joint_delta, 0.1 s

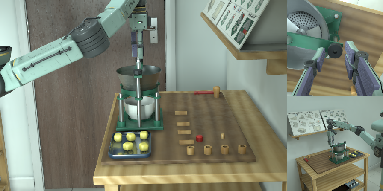R joints 15 111 -72 80 -71 110 -120, 691 251 247, 0 0 -100, -21 98 0, 37. Torso joints 618. Base. Camera 741 -1438 589, -2 96 -29, 100 1 -3

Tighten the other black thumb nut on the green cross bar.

R506488495518494487500500 B500500500
